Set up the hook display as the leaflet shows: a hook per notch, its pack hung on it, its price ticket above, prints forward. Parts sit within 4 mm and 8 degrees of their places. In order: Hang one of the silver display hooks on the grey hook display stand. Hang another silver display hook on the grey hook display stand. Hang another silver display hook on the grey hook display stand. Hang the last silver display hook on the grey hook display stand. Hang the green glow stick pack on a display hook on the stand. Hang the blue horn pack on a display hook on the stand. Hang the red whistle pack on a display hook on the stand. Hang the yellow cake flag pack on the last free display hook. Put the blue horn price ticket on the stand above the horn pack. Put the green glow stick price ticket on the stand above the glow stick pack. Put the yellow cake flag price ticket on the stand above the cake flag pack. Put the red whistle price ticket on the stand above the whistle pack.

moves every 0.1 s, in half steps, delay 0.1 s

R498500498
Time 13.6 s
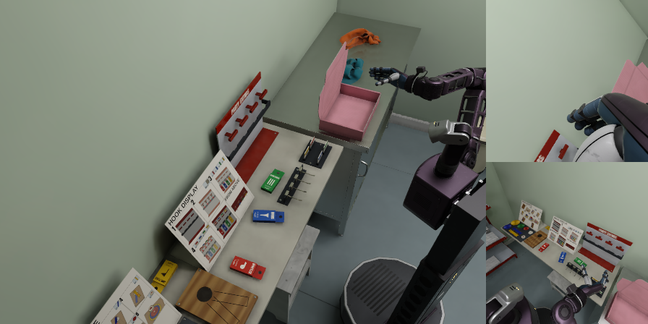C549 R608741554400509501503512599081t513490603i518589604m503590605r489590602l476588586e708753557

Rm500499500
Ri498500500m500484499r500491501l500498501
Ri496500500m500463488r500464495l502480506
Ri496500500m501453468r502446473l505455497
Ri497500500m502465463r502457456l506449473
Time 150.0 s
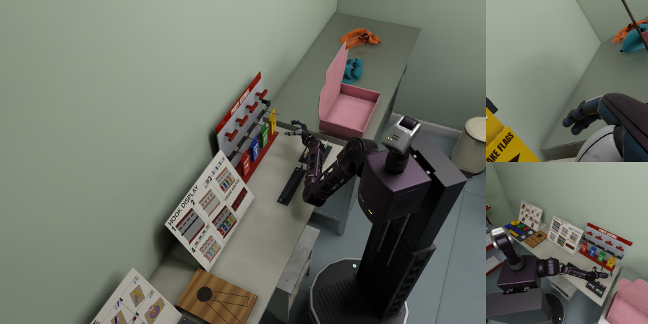C549 R536855609414524545546499589068t512499605i520580605m506580605r492533555l482533550e554851502

hold
R502496498
R502486498e500488502
R500472498e500472502
R500460498e500460502
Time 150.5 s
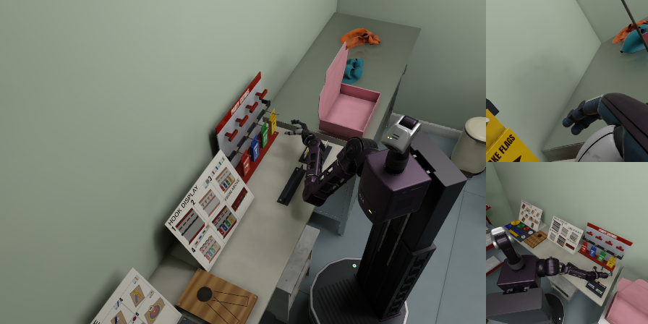C549 R536854609414524545546499589068t512499605i520580605m506580605r492533555l482533550e554851502

R502450498e496456503
R502446498e494454503
R500448498e496454503
R500454498e498456502
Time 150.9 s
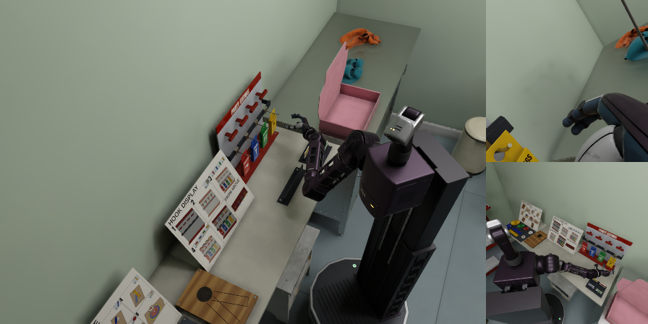C549 R536843609414524545546499589068t512499605i520580605m506580605r492533555l482533550e553842503

R500456498e500458502
R502458498e502458502
R502456498e500456502
R502456498e500456502
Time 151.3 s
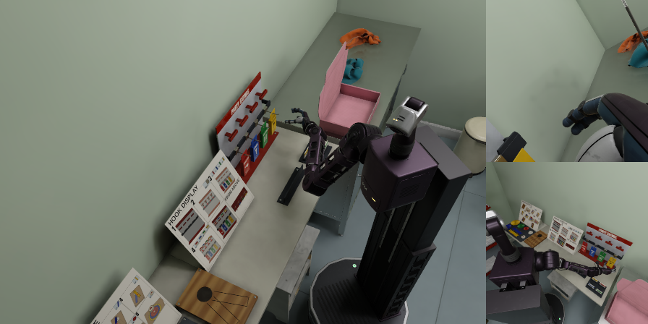C549 R536834609414524545546499589068t512499605i520580605m506580605r492533555l482533550e553833503

R500454498e500456502
R500456498e500456502
R500456498e500456502
R500456498e500456502
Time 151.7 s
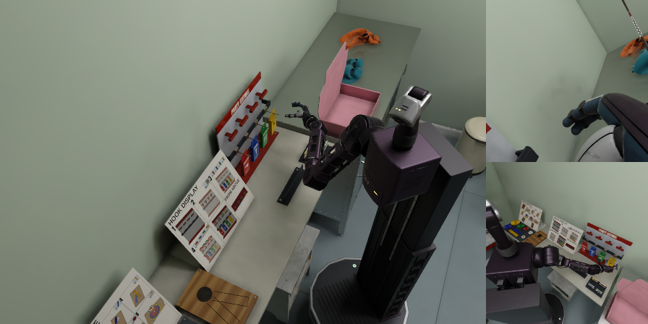C549 R536825609414524545546499589068t512499605i520580605m506580605r492533555l482533550e553823503

R502462498e504458501
R501474496e506466501
R501486496e504482501
hold
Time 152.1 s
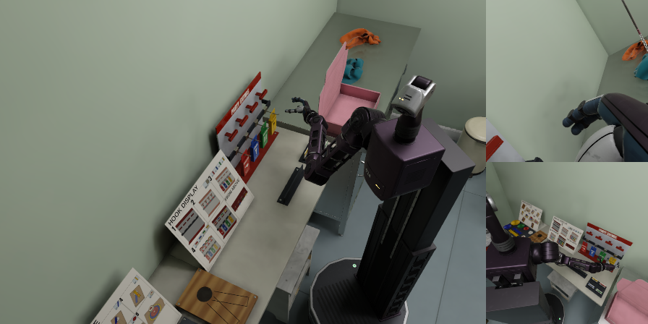C549 R536819609414524545546499589068t512499605i520580605m506580605r492533555l482533550e554815502

hold
hold
R500498498
hold
B497500503
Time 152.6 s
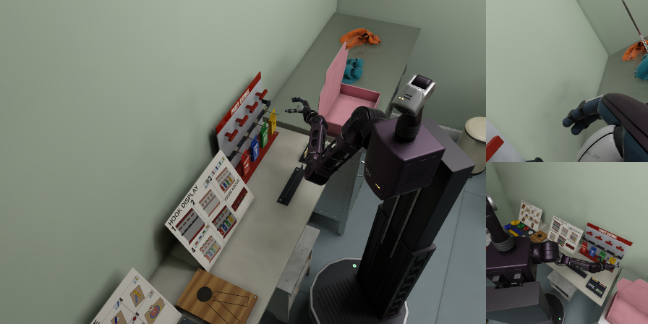C549 R536819609414524545546499589068t512499605i520580605m506580605r492533555l482533550e554814502

B487501512
B473502526
B460502539
B450502549
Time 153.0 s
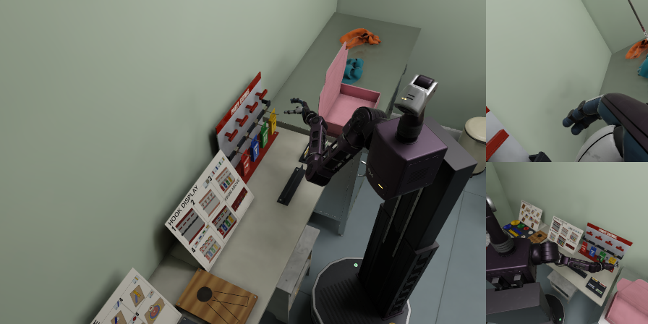C549 R534819607412524541542499591068t512499605i520580605m506580605r492533555l482533550e558814501

B446502553
B447503551
R496500499 B454502545
B463502536
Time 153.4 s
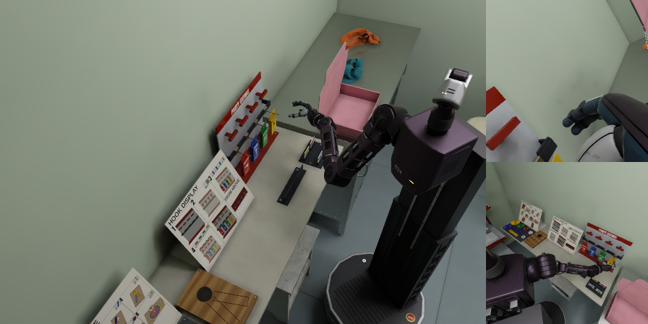C549 R538818600407523528528499596068t512499605i520580605m506580605r492533555l482533550e575814498

B478501522
hold
hold
hold
